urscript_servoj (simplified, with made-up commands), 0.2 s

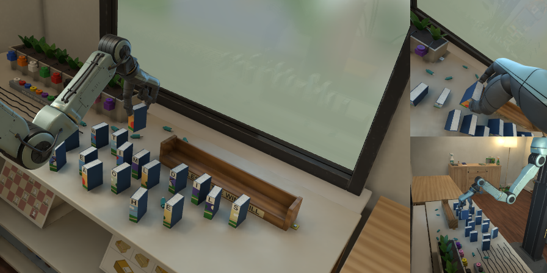R joints 1 30 96 -3 -90 7, 737 -7 966, -1 2 -100, 99 -15 -1, 34, tips 19 20 149, 20 92 150, 8 54 76, -13 52 67. Torso joints 642. Base. Camera -196 -729 1591, 77 38 -52, 51 -85 12
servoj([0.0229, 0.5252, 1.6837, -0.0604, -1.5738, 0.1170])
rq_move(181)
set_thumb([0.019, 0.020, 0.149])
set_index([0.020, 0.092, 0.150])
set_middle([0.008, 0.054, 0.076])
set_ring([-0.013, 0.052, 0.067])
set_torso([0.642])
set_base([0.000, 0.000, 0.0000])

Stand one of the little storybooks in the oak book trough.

servoj([0.1120, 0.5904, 1.5661, 0.0169, -1.5102, 0.0190])
rq_move(214)
set_thumb([0.020, 0.035, 0.147])
set_index([0.021, 0.078, 0.148])
set_middle([0.008, 0.053, 0.077])
set_ring([-0.013, 0.051, 0.067])
